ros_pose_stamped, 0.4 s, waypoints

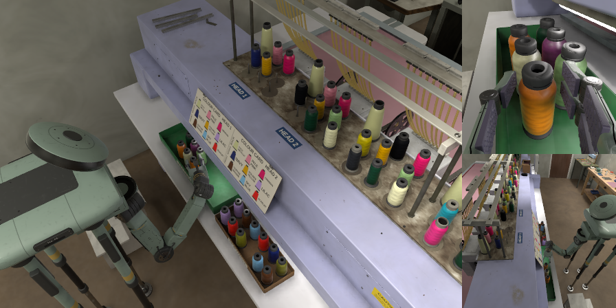R 610 191 91, 25 93 -26, 97 -26 0, 55. Base. Camera 188 -1024 1561, 31 59 -75, 85 -53 -7
pose: {position: {x: 0.6104, y: 0.1914, z: 0.0914}, orientation: {x: -0.631, y: -0.482, z: -0.482, w: 0.370}}
gripper: {position: 0.0553}
base: {forward: 0.0000, left: 0.0000, turn_left: 0.000}

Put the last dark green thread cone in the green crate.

pose: {position: {x: 0.6056, y: 0.1401, z: 0.1569}, orientation: {x: -0.646, y: -0.460, z: -0.497, w: 0.353}}
base: {forward: 0.0000, left: 0.0001, turn_left: 0.000}
